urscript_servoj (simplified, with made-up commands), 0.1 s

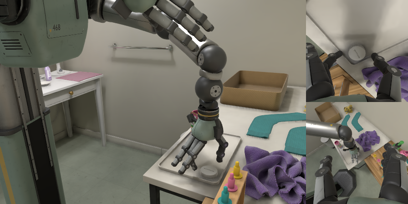R joints 88 75 -59 134 -63 7 -153, 499 -180 444, 50 56 -66, 68 -73 -10, 126, tips 0 -75 145, 23 74 147, 0 74 147, -23 74 147. L joints 76 -1 -101 57 -72 -6 6, 566 -24 44, 1 -1 -100, 79 61 0, 73, tips 0 46 145, 23 -101 131, 0 -45 147, -23 -103 129. Torso joints 814. Camera 585 -709 473, -24 91 -33, 97 24 -4
right: servoj([1.5307, 1.3071, -1.0313, 2.3465, -1.1051, 0.1226, -2.6773])
right: rq_move(0)
right: set_thumb([0.000, -0.075, 0.145])
right: set_index([0.023, 0.074, 0.147])
right: set_middle([0.000, 0.074, 0.147])
right: set_ring([-0.023, 0.074, 0.147])
left: servoj([1.3293, -0.0124, -1.7694, 0.9967, -1.2607, -0.1065, 0.1069])
left: rq_move(107)
left: set_thumb([0.000, 0.046, 0.145])
left: set_index([0.023, -0.101, 0.131])
left: set_middle([0.000, -0.045, 0.147])
left: set_ring([-0.023, -0.103, 0.129])
set_torso([0.814])

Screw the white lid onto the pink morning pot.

right: servoj([1.5304, 1.3077, -1.0314, 2.3462, -1.1046, 0.1230, -2.6782])
left: servoj([1.3132, -0.0511, -1.7864, 0.9187, -1.2400, -0.0918, 0.0722])
left: rq_move(126)
left: set_thumb([0.000, 0.041, 0.145])
left: set_index([0.023, -0.102, 0.130])
left: set_middle([0.000, -0.040, 0.147])
